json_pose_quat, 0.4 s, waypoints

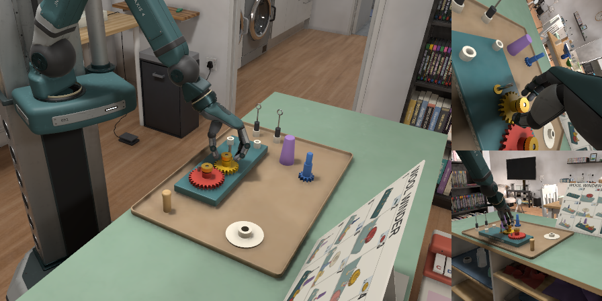R 471 266 72, 19 -16 -97, 65 76 0, 38, tips 15 20 124, 22 73 126, 4 73 125. Camera 1184 -315 640, -67 54 -52, 61 79 4
{"arm": {"position": [0.471, 0.266, 0.072], "rotation": [0.116, 0.346, 0.930, -0.042], "gripper": 0.038, "thumb": [0.015, 0.020, 0.124], "index": [0.022, 0.073, 0.126], "middle": [0.004, 0.073, 0.125]}}

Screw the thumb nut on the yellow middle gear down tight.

{"arm": {"rotation": [0.117, 0.347, 0.929, -0.042], "gripper": 0.026, "thumb": [0.015, 0.025, 0.124], "index": [0.022, 0.064, 0.125], "middle": [0.004, 0.066, 0.125]}}
